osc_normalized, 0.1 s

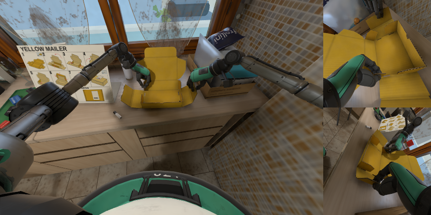R 531 -141 97, 21 -3 -98, 13 99 0, 0, tips 14 38 124, 22 49 125, 5 53 125, -10 43 56, -22 42 51. L 579 141 63, -13 9 -99, -35 93 13, 0, tips 14 -42 123, 22 -52 124, 5 -56 125, -9 -41 57, -21 -40 52. Base. Head 3 50. Camera 92 4 493, 61 4 -79, 6 -100 0

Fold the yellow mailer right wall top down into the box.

[0.000, 0.000, 0.000, 0.000, 0.000, 0.000, 1.00, 0.000, 0.000, 0.000, 0.000, 0.000, 0.000, 0.000, 0.000, 0.000, 0.000, 0.000, 0.000, 0.000, 0.000, 0.000, -0.021, -0.001, -0.018, 0.004, -0.095, -0.002, 1.00, 0.000, 0.000, 0.000, 0.000, 0.000, 0.000, 0.000, 0.000, 0.000, 0.000, 0.000, 0.000, 0.000, 0.000, 0.000, 0.000, 0.000, 0.000, 0.000, 0.000]
